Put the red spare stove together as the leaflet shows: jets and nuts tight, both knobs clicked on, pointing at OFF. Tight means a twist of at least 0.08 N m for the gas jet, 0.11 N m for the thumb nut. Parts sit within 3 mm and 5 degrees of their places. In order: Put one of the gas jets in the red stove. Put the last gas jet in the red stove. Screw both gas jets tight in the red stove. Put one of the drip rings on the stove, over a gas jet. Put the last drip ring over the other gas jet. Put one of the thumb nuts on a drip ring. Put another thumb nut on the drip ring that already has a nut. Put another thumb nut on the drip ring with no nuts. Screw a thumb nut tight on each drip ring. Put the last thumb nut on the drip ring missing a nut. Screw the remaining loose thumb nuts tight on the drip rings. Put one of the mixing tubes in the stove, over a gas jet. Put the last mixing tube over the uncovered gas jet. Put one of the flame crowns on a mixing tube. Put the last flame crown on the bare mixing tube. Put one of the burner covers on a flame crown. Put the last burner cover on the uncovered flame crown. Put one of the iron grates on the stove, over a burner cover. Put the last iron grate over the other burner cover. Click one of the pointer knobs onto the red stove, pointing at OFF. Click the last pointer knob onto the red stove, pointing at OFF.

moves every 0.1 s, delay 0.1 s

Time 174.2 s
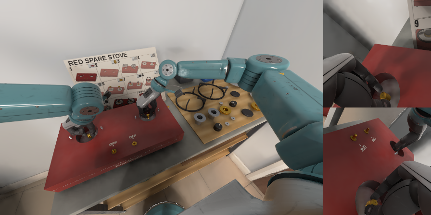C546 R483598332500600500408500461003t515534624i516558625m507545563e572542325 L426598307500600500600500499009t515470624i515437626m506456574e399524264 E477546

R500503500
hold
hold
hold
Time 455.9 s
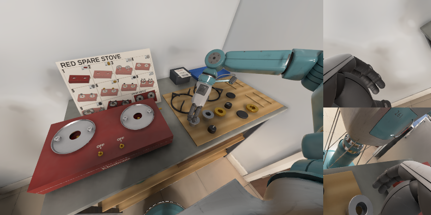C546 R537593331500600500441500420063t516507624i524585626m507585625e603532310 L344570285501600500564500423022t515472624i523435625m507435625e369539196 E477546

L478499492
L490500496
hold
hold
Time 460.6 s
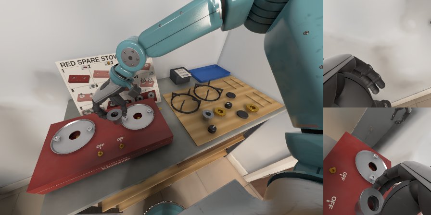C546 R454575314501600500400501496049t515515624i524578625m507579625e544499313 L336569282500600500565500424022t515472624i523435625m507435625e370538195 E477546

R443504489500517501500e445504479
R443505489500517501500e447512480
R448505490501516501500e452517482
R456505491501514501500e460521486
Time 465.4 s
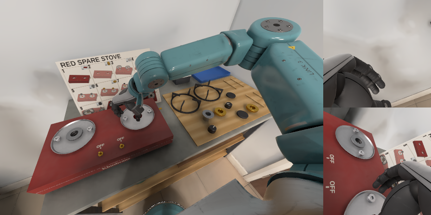C546 R470582319500600501407499536063t515508624i524585625m507586625e564523325 L336569282500600500565500424022t515472624i523435625m507435625e370538195 E477546

R554503513
R554504513e554509480
R554504512e554510475
R554504512e551512471
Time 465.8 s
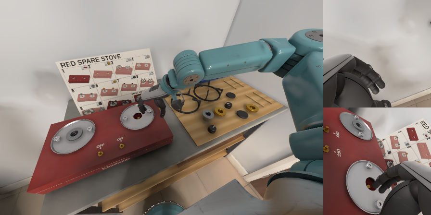C546 R493583324500600501407500536063t515508624i524585625m507586625e588527319 L336569282500600500565500424022t515472624i523435625m507435625e370538195 E477546

R553505512e548515468
R553506513e542517466
R553506513e539518463
R554506513500501500500e534516462
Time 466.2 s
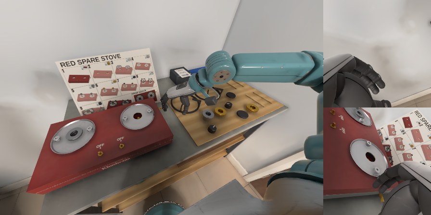C546 R515585329500600500407500536063t515508624i524585625m507586625e609534305 L336569282500600500565500424022t515472624i523435625m507435625e370538195 E477546

R554507512
R553508513
R553509513
R551510512
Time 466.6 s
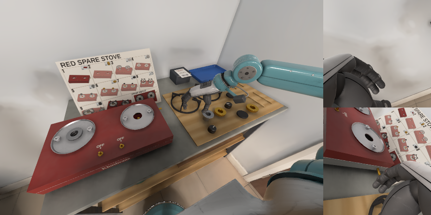C546 R538588335499600501407499537063t515508624i524585625m507586625e622541289 L336569282500600500565500424022t515472624i523435625m507435625e370538195 E477546

R541510510
R530509507
R516505504
hold
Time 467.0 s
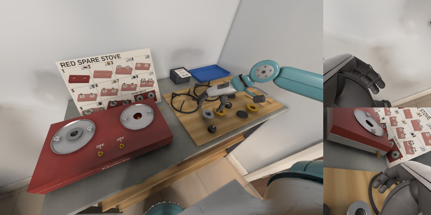C546 R555592339499600500407499537063t515508624i524585625m507586625e626544278 L336569282500600500565500424022t515472624i523435625m507435625e370538195 E477546

R500500500
hold
hold
R500509500
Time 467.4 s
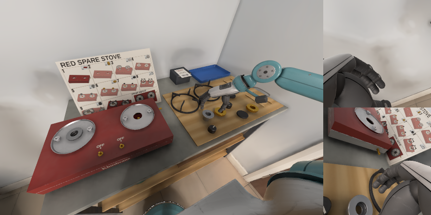C546 R557592339500600500407500537063t515508624i524585625m507586625e626545278 L336569282500600500565500424022t515472624i523435625m507435625e370538195 E477546

R500517500
R500521500
R501521500
R501515500
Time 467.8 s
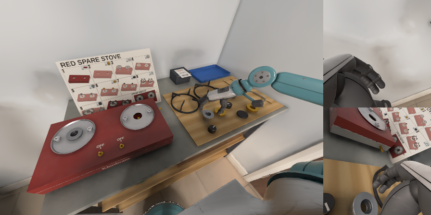C546 R557598339500600500407500537063t515508624i524585625m507586625e626545278 L336569282500600500565500424022t515472624i523435625m507435625e370538195 E477546

R500509500
hold
hold
R500500500
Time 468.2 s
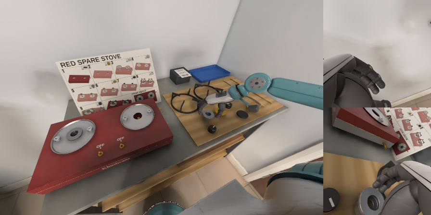C546 R557603339500600500407500537063t515508624i524585625m507586625e626545279 L336569282500600500565500424022t515472624i523435625m507435625e370538195 E477546

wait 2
Rt501505500i500495500m500495500
hold
Rt500505500i500495500m500495500
Rt500504500i500495500m500495500
Rt500504500i500495500m500495500
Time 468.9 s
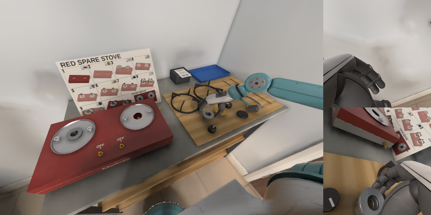C546 R557603339500600500407500537055t515512624i524581625m507582625e626545278 L336569282500600500565500424022t515472624i523435625m507435625e370538195 E477546

Rt500499500i499500500m500499500
Rt500505500i499499500m500499500
Rt501510499i499496500m500497499
Rt501514498i500494499m500494498
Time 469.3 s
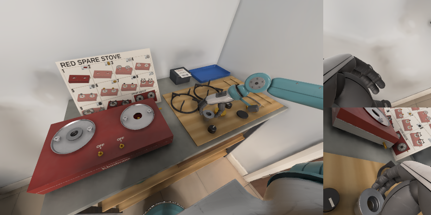C546 R557603339500600500407500537052t515512625i523579625m507580626e626545278 L336569282500600500565500424022t515472624i523435625m507435625e370538195 E477546

Ri500493499
R499497500t500513498i500492499m500492498
R498492500
R493487499
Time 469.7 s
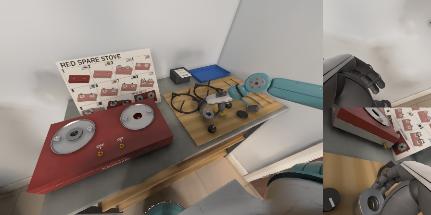C546 R557602339500600500407500537049t515515624i524578625m507579625e626545278 L336569282500600500565500424022t515472624i523435625m507435625e370538195 E477546

R486484498
R477481498
R468479497
R461478496
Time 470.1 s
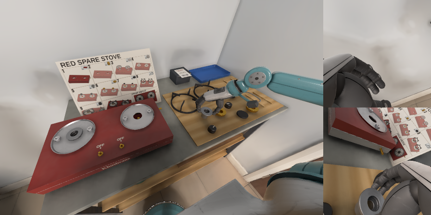C546 R551596338500600500407500537049t515515624i524578625m507579625e625544281 L336569282500600500565500424022t515472624i523435625m507435625e370538195 E477546

R456479495
R453480495
R452481495e477482535
R451482494e473478534
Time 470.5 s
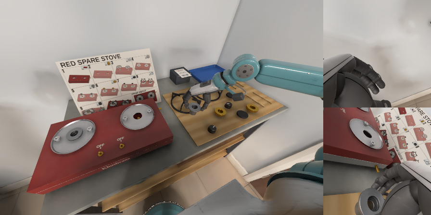C546 R534587337500600500407500537049t515515624i524578625m507579625e619540293 L336569282500600500565500424022t515472624i523435625m507435625e370538195 E477546

R451483494
R451485495
R451486495
R450488494
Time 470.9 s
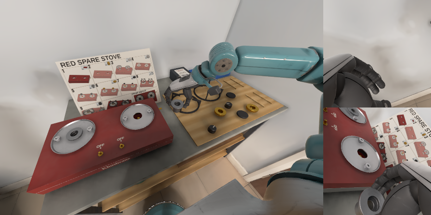C546 R513580334501600500407500537049t515515624i524578625m507579625e605531308 L336569282500600500565500424022t515472624i523435625m507435625e370538195 E477546

R449489494e456483525
R449492494e454483521
R449495495e452485518
R453499495e455490515
